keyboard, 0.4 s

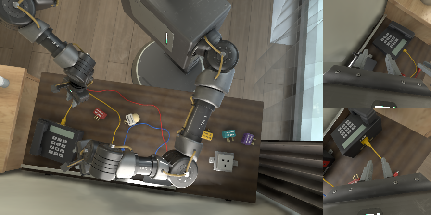R -384 1023 164, -44 82 -37, -63 1 78, 26. L -315 926 -70, -58 80 -14, -22 1 98, 50. Base. Camera 1919, 0 99 13, 100 0 0

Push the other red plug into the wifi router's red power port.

R> d24 f2 w28 e15 L> d84 r43 w1 q5 j1
